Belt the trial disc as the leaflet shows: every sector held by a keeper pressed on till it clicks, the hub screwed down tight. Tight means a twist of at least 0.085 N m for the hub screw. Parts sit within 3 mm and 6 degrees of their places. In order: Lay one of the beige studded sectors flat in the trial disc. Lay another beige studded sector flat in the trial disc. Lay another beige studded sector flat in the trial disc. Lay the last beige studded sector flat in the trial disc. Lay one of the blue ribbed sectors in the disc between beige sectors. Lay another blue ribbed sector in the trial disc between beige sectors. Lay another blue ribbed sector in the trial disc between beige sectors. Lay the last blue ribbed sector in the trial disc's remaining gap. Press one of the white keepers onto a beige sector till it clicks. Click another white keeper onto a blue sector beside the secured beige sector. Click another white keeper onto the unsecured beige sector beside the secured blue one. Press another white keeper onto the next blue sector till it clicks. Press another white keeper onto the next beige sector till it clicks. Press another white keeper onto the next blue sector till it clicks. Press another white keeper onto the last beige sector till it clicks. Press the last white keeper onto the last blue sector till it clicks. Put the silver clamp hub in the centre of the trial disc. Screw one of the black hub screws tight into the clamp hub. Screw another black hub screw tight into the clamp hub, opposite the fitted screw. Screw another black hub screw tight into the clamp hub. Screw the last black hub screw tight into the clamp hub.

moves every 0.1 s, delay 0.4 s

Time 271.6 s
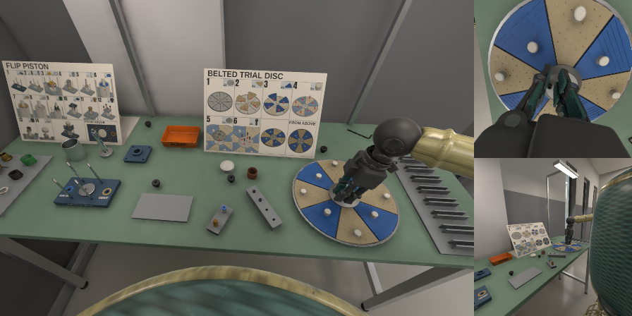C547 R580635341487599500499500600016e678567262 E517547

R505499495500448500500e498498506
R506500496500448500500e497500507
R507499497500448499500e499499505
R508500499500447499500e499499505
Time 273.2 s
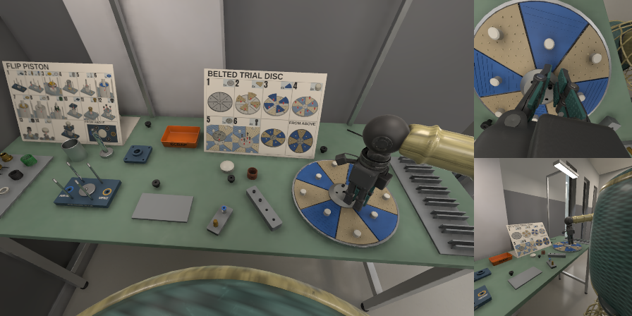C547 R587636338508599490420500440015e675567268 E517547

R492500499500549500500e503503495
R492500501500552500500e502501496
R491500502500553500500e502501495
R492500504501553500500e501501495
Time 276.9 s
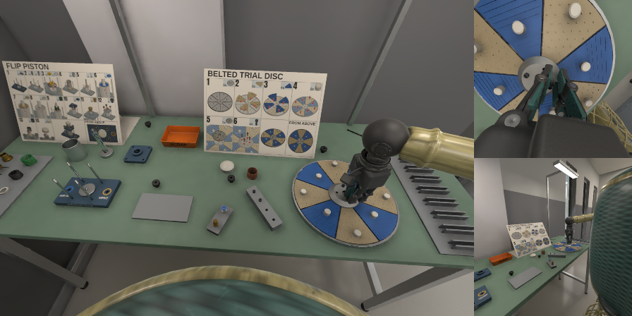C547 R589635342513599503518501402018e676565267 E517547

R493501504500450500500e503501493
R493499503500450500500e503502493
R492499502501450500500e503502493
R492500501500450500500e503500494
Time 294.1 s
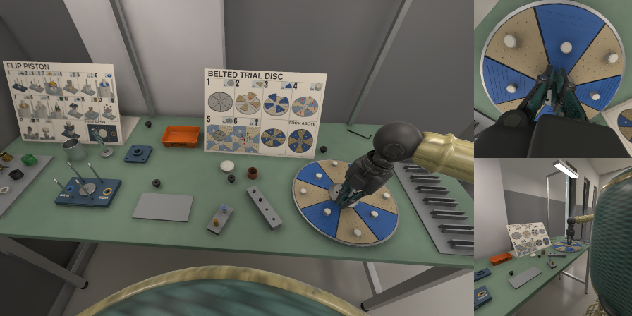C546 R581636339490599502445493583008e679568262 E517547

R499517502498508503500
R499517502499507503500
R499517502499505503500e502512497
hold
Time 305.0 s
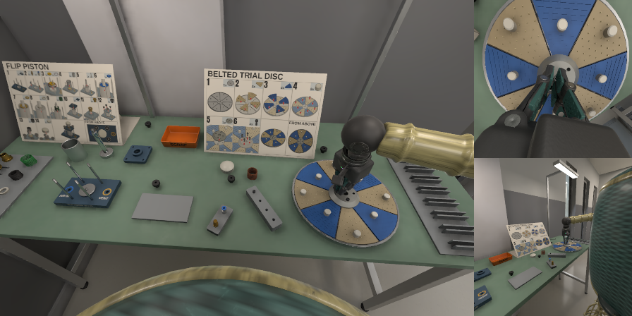C547 R582634349522597508532501405007e670567280 E517547

R499499500499498501514
R499499500500495501508
R499499502500484500500
R499499503500471500500e503499493
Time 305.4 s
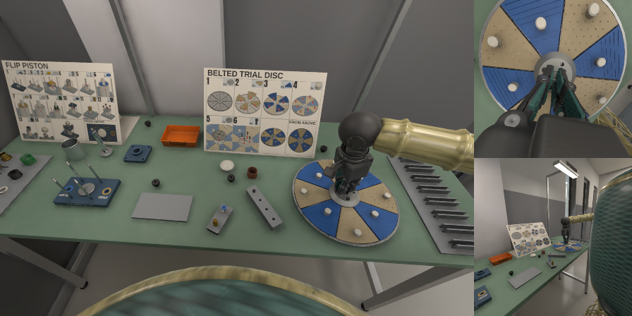C547 R582634349523597504515501401007e670567281 E517547

R497500505500459500500
R496500505500451500500e508501485
R495500505500449500500e509503483
R494500504500449500500e509502482
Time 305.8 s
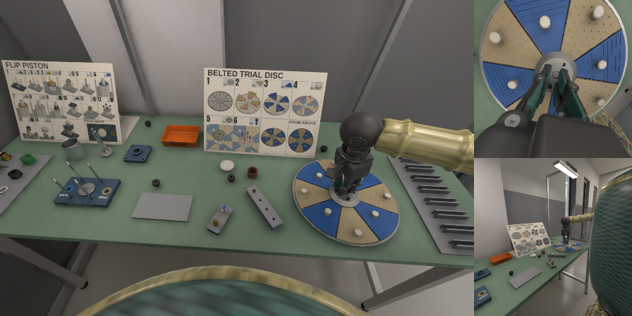C547 R582634349521597507531500405016e670566279 E517547

R493500503500450500500e508503483
R493499502500451500500e507501484
R493500500500452501500e506502485
R493500499500453501500e505502487
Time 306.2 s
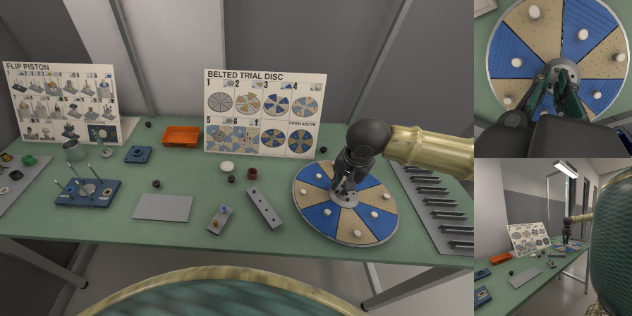C547 R580635351512597519586500448016e674568273 E517547

R493500498500454500500e504502491
R493500497500454500500e503503493
R494499496500454500500e502502495
R496500495500454500500e501503497
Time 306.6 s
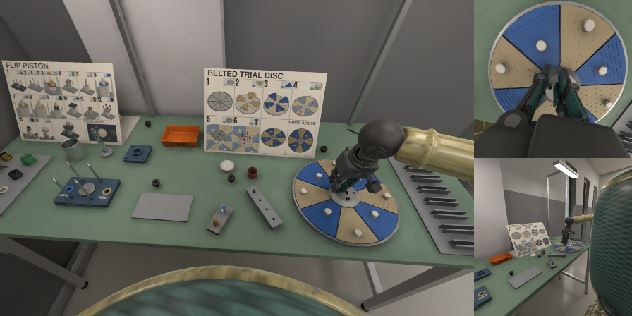C547 R577634352494597522597500526016e676568267 E517547

R497499496500454501500e500501500
R497500495500454501500e499503503
R498500494500454500500e498502506
R499501493500453500500e495502511
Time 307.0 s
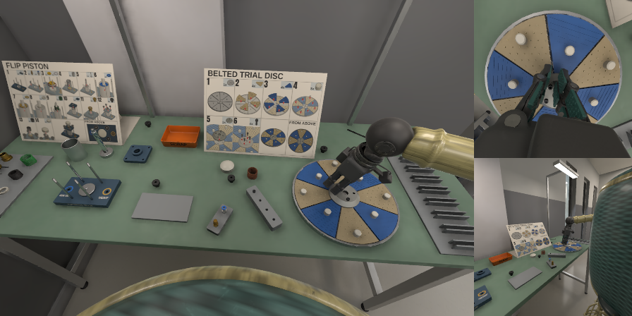C547 R575634350482597514558499581016e677568265 E517547

R500500493500452500500e494502513
R501500494500450500500e495502513
R502501494500448500500e494502515
R504499495500447500500e493499516
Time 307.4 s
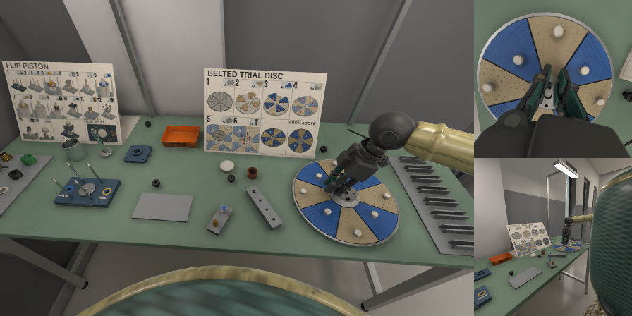C547 R574634348478597501502499600016e676570268 E517547

R505499495500446499500e492499518
R506500496500445499500e492499517
R507499498500444500500e492497516
R507501499500444499500e493499514
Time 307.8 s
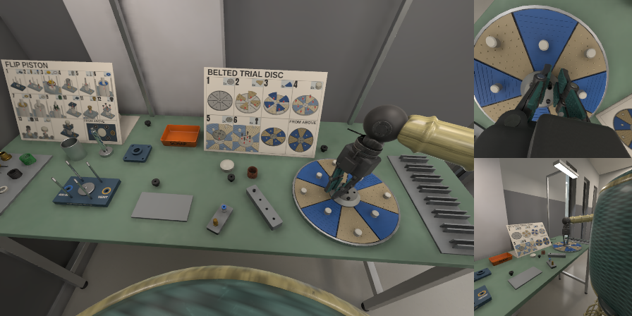C547 R575634345483597486433499574016e673570273 E517547

R508499501500444499500e493496513
R506500502500450499500e495498510
R505499503500460500500e496497506
R502500501500476500500e498499503
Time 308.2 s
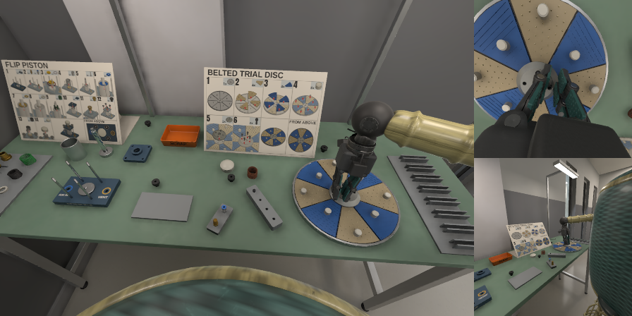C547 R578634344499598478400499502016e670569280 E517547

R500501500
R500499501500498500500
hold
hold
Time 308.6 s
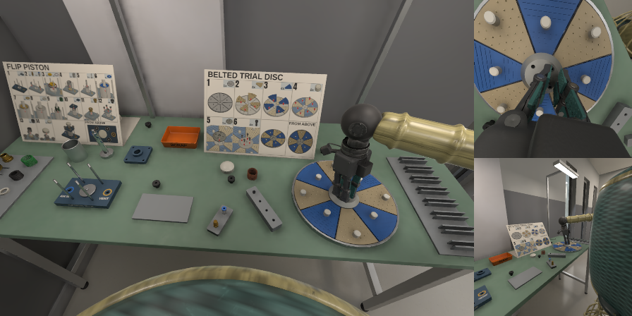C547 R581634345513598483420500440016e669569283 E517547

R499500500500502500484
R498500499500505500500
R497500499500516500500
R496499498500529500500e501501497
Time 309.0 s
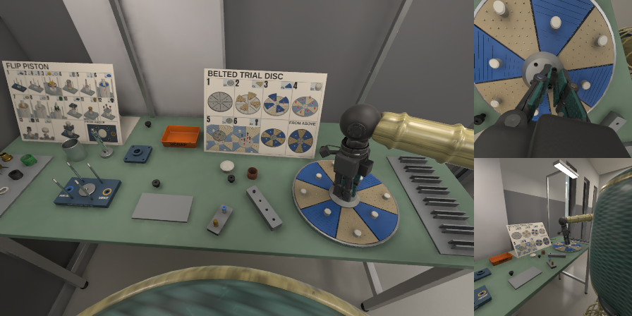C547 R581635345514598483423500437016e669569283 E517547

R494499498500543500500e503504494
R492500498500553500500e506506490
R492500499500556500500e507502487
R492500501500555500500e507503486
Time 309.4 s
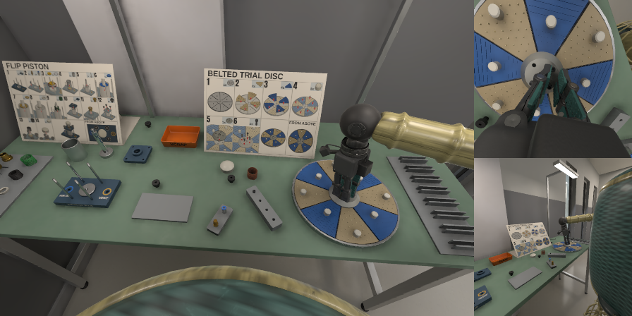C547 R580635344511598481413500451012e669569282 E517547

R492500502500555500500e506502486
R493500504500555500500e508499483
R494500505500553500500e507500484
R495500506500551500500e507500484
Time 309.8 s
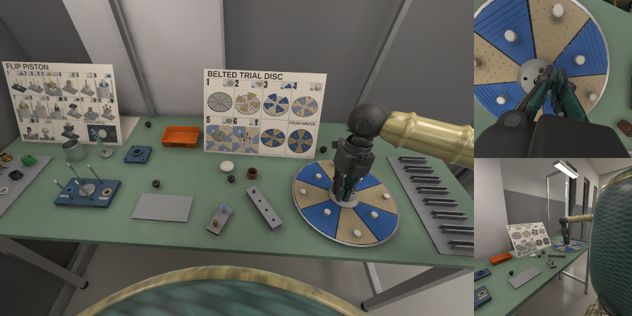C547 R577635344494598479403500525008e672571277 E517547

R496500506500549500500e507499485
R497500506500548500500e505499488
R498500507500548501500e505498488
R500500506500547501500e502499492
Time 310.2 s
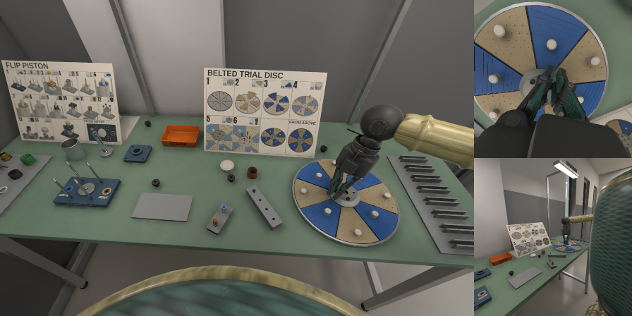C547 R575634346481598490450499587008e675570270 E517547

R501500506500547500500e502498494
R502500506500546500500e502497496
R503500505500546500500e500500500
R504500505500546501500e498498503
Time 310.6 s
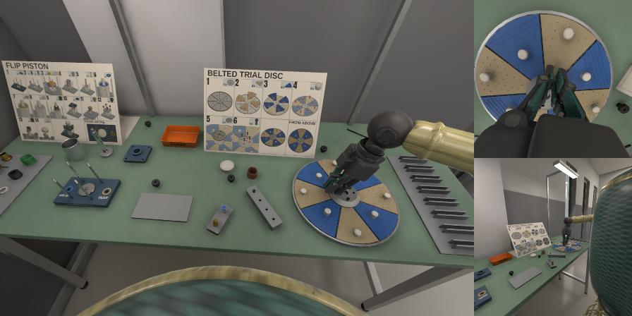C547 R574634349479597507528499596008e677569266 E517547

R504500504500546501500e498497505
R505500503500546500500e498498507
R505500502500546500500e496498510
R506500500500547500500e495498512
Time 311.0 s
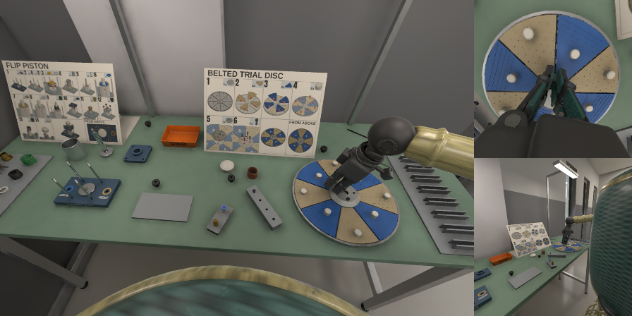C547 R576635351486597518577499563008e677569265 E517547

R506500499500548500500e494499514
R506500498500549500500e494499515
R506500497500551500500e491500518
R505500496500551500500e491500518
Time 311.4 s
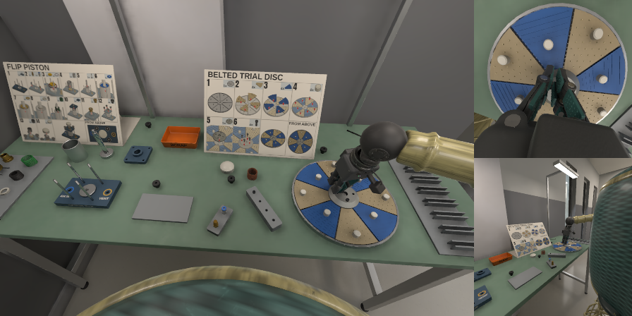C547 R578634352500597523600500500008e675567269 E517547

R504500495500551500500e491501517
R503500494500547500500e494501513
R502500495500540500500e494501511
R501500496500526500500e497501506
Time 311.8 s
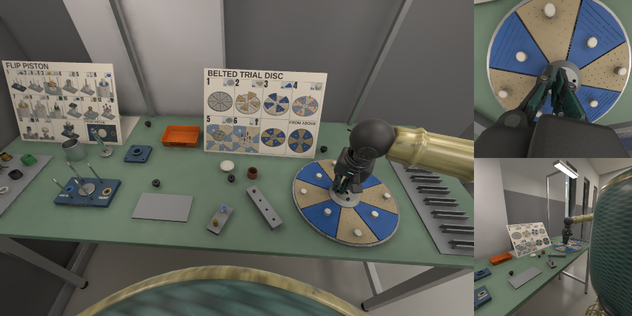C547 R581634351516597516568501427008e672567276 E517547

hold
R500500499500502500500
hold
R500500500500500500514
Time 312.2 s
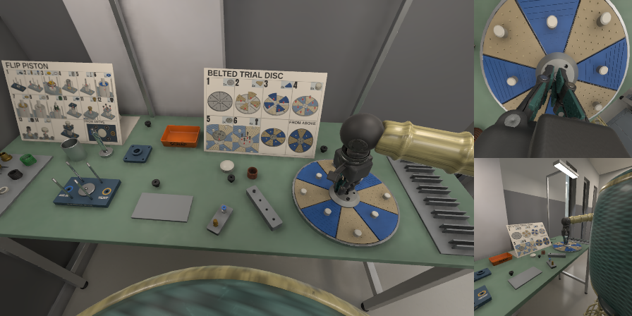C547 R582634349522597505520501402008e670567280 E517547

R500499500500499500508
R500499500500497500500
R499499502500488500500
R498499503500475500500e502499495
